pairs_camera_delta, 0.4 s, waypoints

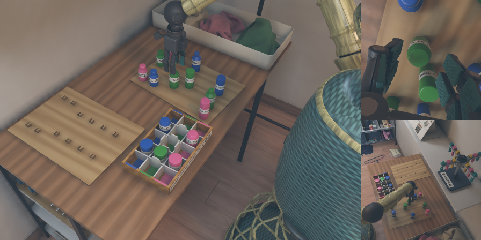R -24 -226 1296, -3 68 74, 52 -62 59, 60. Camera 1726, 3 -67 -74

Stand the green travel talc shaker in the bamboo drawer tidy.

position x=+0 y=+3 z=+3 rotation rx=+0.2 ry=+0.1 rz=+0.0
